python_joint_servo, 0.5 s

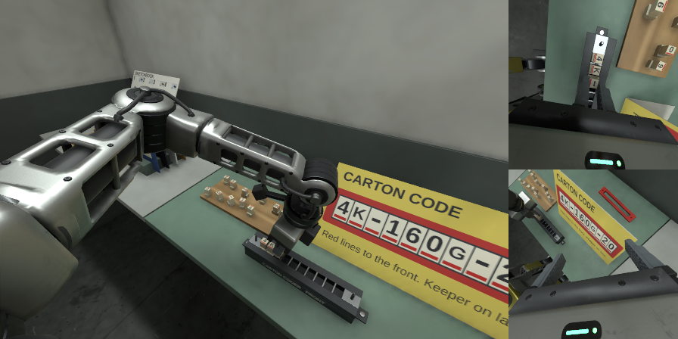R joints 73 73 -41 106 -75 86 -15, 447 -291 314, 40 47 -79, 77 -64 0, 110. L joints 95 28 -108 106 -95 86 160, 411 134 67, 3 24 -97, 99 -13 0, 14. Torso joints 402. Base. Head 29 34. Camera 118 42 474, 73 40 -55, 48 -88 0
right.servo_j([1.278, 1.271, -0.718, 1.850, -1.301, 1.503, -0.260])
right.gripper.move(0.110)
left.servo_j([1.656, 0.497, -1.893, 1.843, -1.660, 1.508, 2.786])
left.gripper.move(0.014)
torso.move(0.402)
base.move(0.000, 0.000, 0.000)
head.move(0.499, 0.588)

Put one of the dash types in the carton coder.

left.servo_j([1.631, 0.492, -1.908, 1.834, -1.686, 1.488, 2.791])
left.gripper.move(0.010)
